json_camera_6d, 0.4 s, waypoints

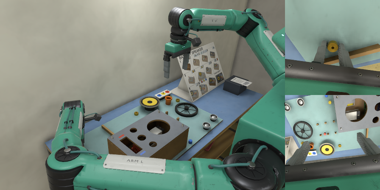R 140 -102 879, 0 86 51, -72 36 -59, 110. L -275 237 953, 0 86 51, 24 50 -83, 28. Base. Camera 716, 0 -86 -51
{"right": {"position": [0.140, -0.102, 0.879], "rotation": [0.693, 0.369, -0.620, -0.721, 0.356, -0.594], "gripper": 0.110}, "left": {"position": [-0.275, 0.237, 0.953], "rotation": [0.971, -0.125, 0.203, 0.238, 0.499, -0.833], "gripper": 0.028}, "base": [0.000, 0.000, 0.000]}

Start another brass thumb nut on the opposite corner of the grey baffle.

{"right": {"position": [0.137, -0.100, 0.882], "rotation": [0.686, 0.371, -0.626, -0.727, 0.353, -0.588], "gripper": 0.070}, "left": {"position": [-0.275, 0.232, 0.950], "rotation": [0.971, -0.125, 0.202, 0.238, 0.499, -0.833], "gripper": 0.000}, "base": [0.000, 0.000, 0.000]}
